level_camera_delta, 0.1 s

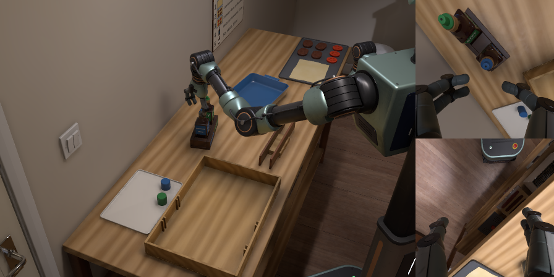R 622 1108 1638, 0 100 0, -94 0 -33, 126, tips 0 -75 146, 12 74 147, -12 74 147. L -46 1050 1484, -11 99 11, 51 15 -85, 51, tips 0 36 132, 12 -31 130, -12 -32 131. Base. Camera 1229, 0 63 78, 100 0 0

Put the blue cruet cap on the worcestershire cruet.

R500501501 L486501469514477508497t500497498i500500500m500500500 B500500500
